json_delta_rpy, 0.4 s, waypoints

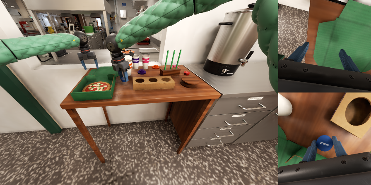R 686 128 47, 13 -11 -99, -65 -76 0, 43. L 864 428 44, 1 -4 -100, 14 -99 4, 86. Base. Head 2 36. Camera 150 8 333, 80 3 -60, 4 -100 0

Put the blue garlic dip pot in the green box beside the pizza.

{"right": {"position": {"x": 8.7, "y": 53.1, "z": 41.6}, "rotation": {"roll": 0.0, "pitch": -0.3, "yaw": -6.0}, "grip": 0.35}, "left": {"position": {"x": -0.3, "y": 0.2, "z": 0.3}}}
